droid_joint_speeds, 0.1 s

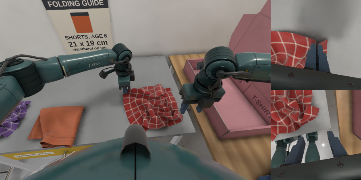R joints 90 56 -100 127 -96 83 -113, 355 -200 912, 1 -1 -100, 9 -100 1, 50. L joints 74 15 -89 73 -104 82 -26, 515 50 827, 0 0 -100, 99 11 0, 2. Torso joints 392. Base. Head 0 50. Camera 106 0 1315, 64 0 -76, 0 -100 0

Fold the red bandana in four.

[-0.03, -0.11, 0.04, -0.24, 0.03, 0.00, 0.35, 0.59, 0.02, 0.01, 0.01, -0.10, 0.03, 0.00, -0.11, 0.97, 0.000, 0.000, 0.000, 0.00, 0.00, 0.00]
